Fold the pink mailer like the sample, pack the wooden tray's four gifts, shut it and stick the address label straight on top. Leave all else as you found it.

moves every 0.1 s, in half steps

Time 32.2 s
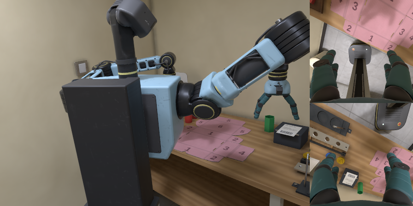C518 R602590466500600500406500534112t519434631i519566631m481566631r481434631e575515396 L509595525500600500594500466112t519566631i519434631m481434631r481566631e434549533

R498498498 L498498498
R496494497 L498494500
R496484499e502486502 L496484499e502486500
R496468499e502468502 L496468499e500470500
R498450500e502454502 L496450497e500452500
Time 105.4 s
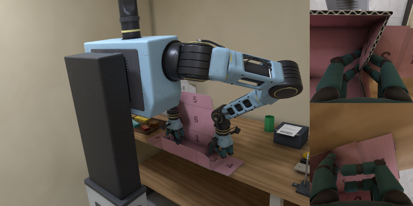C518 R558648492505599515539512409029t519434631i519479585m481478585r481434630e589549432 L511648539500600499433501574000t517507629i519494630m481496630r481509628e444563562

R390496525501548490500r500495498
R412496539502546488500r500497500
R445500551503544490500r500500501
R470504557509542495500t500497499r500503502
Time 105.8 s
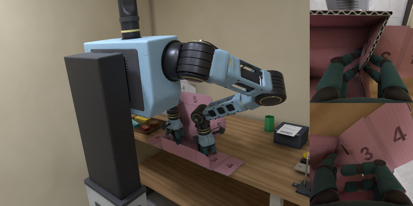C518 R544648498515598514514512402027t519436632i519479585m481478585r481431630e583557441 L511648539500600499433501574000t517507629i519494630m481496630r481509628e444563562

R489506549510534497500t499495498
R496504532508522499500t499494497
Rt500495497r500502500
hold
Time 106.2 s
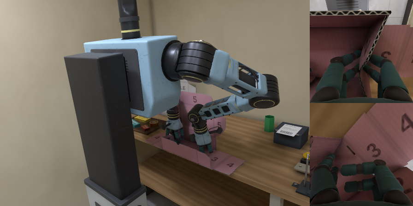C518 R544648503517597516502516401030t518433630i519479585m481478585r481434631e580561444 L511648540500600499432501574000t517507629i519494630m481496630r481509628e444563562

Rt502498499
Rt503499500
Rt503501501
Rt503502502
Rt502502502
hold
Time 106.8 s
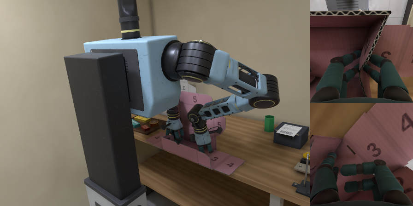C518 R543648503517597516502516401027t520435632i519479585m481478585r481434631e580561444 L511648540500600499432501574000t517507629i519494630m481496630r481509628e444563562

R502498500498498500500t499503499i500512523m500512522r500506500
R501486490494486499500t498510498i500565546m500565545r500512500
R507474479492472501500m500564542r500512500
R526474471492460503500t499509499r500511500e532454472
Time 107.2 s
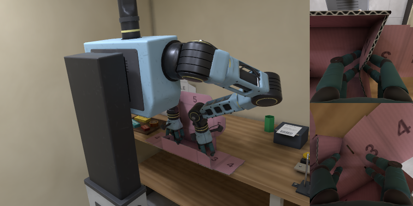C518 R544645501515598515511514402066t518445631i519527629m481527630r481445631e582559443 L511648540500600499432501574000t517507629i519494630m481496630r481509628e444563562

R551482469493456507500t500511500r500511500
R566496460495456509500t500502501i500506501m500506501r500502501
R566504446497462510500t500507501i500487499m500487499r500513501
R540494427495468507500t500515500i500471495m500471494r500526499
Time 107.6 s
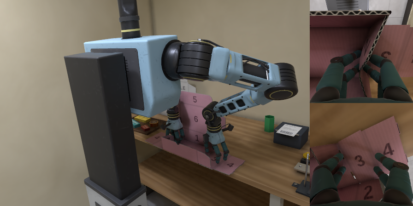C518 R553644495508598515532512406071t518451632i519538631m481538631r481452632e588551434 L511648540500600499432501574000t517507629i519494630m481496630r481509628e444563562

R511476417491472505500t500502499i500505500m500505500r500501499
R495458433486468502500t500498499i500512501m500512501r500498499
R494446457482462502500t500496499i500518501m500519501r500491499
R502440474479456503500i500509500m500509500e513448494
